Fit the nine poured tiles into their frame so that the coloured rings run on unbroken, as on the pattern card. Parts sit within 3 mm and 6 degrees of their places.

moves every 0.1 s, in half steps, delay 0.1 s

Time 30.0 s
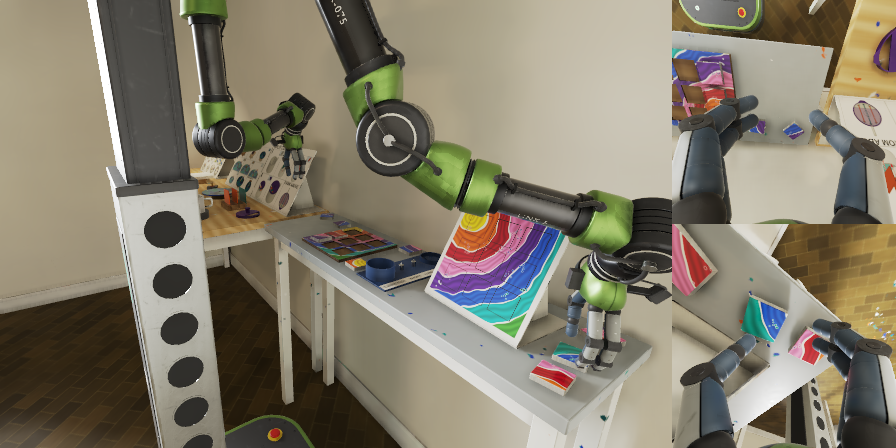C517 R598591381498600505463504407063t500459646i512539647m488539647e515510387 L459553575500600500446500584056t500537645i512464646m488464646e421516491

R512496531490562499500
R509496524492552500500
R507500517492540498500
R503506511494524498500
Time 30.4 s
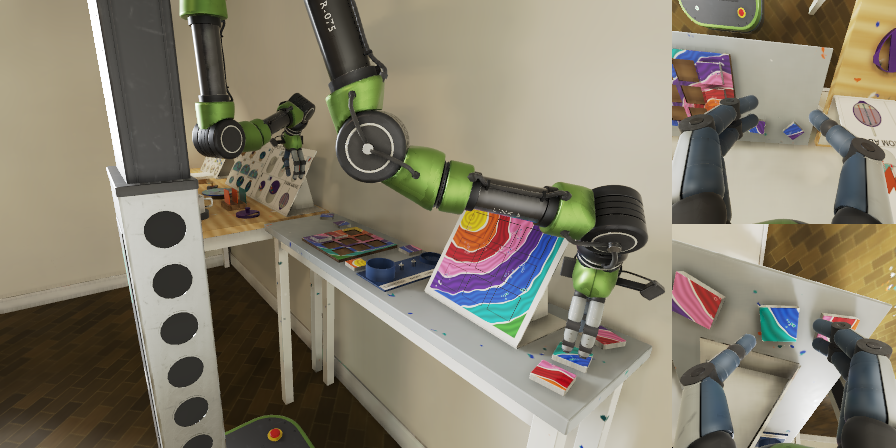C517 R601591385499600500435499424063t500459646i512539647m488539647e509512392 L459553575500600500446500584056t500537645i512464646m488464646e421516491

R500512506496514499500
R499512502
R498510499
hold
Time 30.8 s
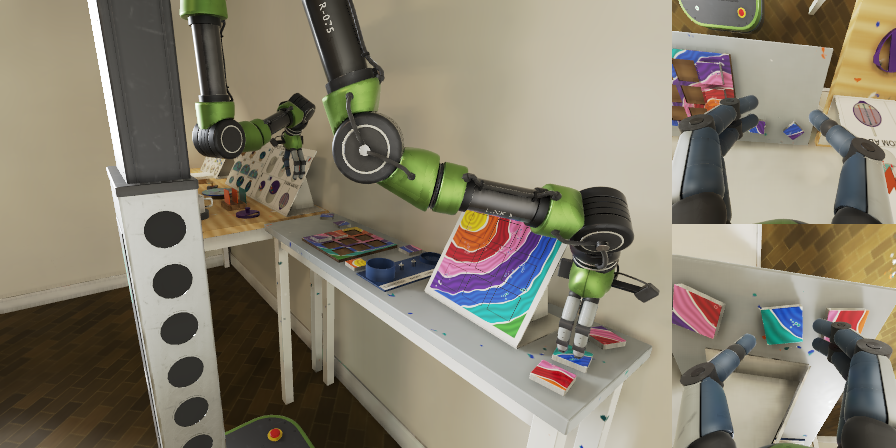C517 R601593386499600499430498429063t500459646i512539647m488539647e508512392 L459553575500600500446500584056t500537645i512464646m488464646e421516491

hold
hold
R498512499
R498526499
R498534499
